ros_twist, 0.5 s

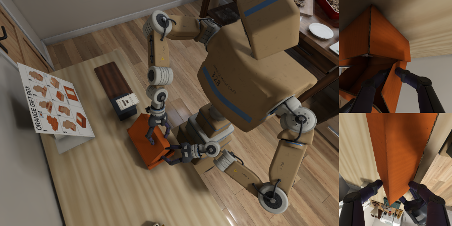R 461 21 1026, 20 43 -88, -97 -4 -24, 55, tips 0 -36 146, 0 36 146. L 473 86 960, 78 -43 -45, 49 87 0, 0, tips 0 6 145, 0 -8 147. Base. Camera 593 248 1781, -29 -37 -88, -85 52 6

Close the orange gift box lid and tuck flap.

right_twist: {linear: {x: 0.017, y: 0.002, z: -0.017}, angular: {x: 0.00, y: 0.17, z: 0.00}}
right_gripper: {position: 0.055}
right_thumb: {thumb_x: 0.000, thumb_y: 0.000, thumb_z: 0.000}
right_index: {index_x: 0.000, index_y: 0.000, index_z: 0.000}
left_twist: {linear: {x: 0.000, y: 0.001, z: 0.000}, angular: {x: 0.00, y: 0.00, z: 0.00}}
left_gripper: {position: 0.000}
left_thumb: {thumb_x: 0.000, thumb_y: 0.000, thumb_z: 0.000}
left_index: {index_x: 0.000, index_y: 0.000, index_z: 0.000}
cmd_vel: {linear: {x: 0.000, y: 0.000}, angular: {z: 0.000}}
